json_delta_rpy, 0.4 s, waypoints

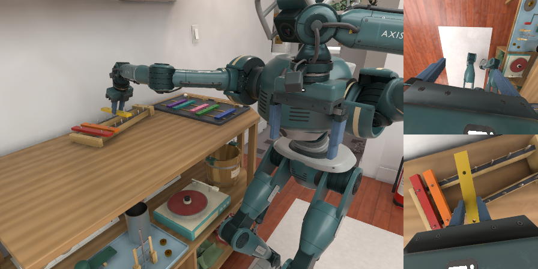R 361 -702 102, 10 -41 -91, -97 -23 0, 27. L 364 202 250, 0 0 -100, 0 -100 0, 110. Base. Camera 802 433 476, -58 -71 -41, -76 65 -4

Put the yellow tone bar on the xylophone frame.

{"right": {"position": {"x": 49.6, "y": 0.7, "z": -11.2}, "rotation": {"roll": 0.0, "pitch": -0.2, "yaw": 10.8}, "grip": 0.00}, "base": {"forward": 0.1, "left": 0.0, "turn_left": 0.0}}
